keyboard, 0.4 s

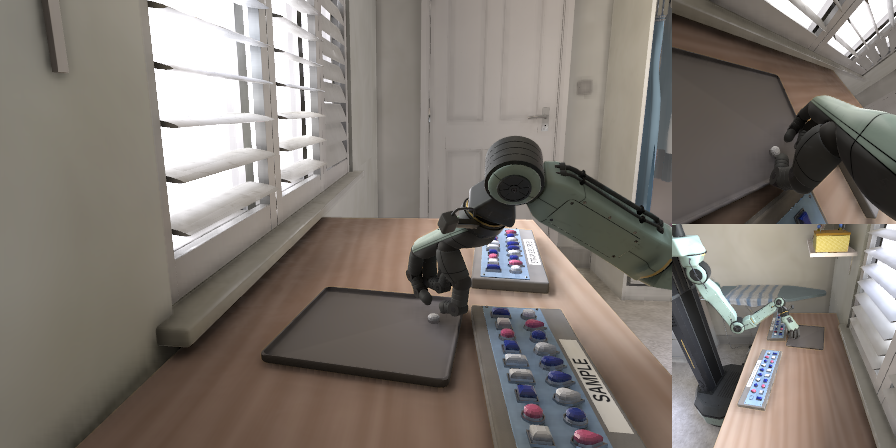R 152 310 734, 0 100 1, -46 0 89, 12, tips 22 34 129, 23 79 130, 8 52 89, -13 48 79. Base. Camera 333, -1 22 97, 100 3 0

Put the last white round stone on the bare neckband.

> a1 f5 s3 q1
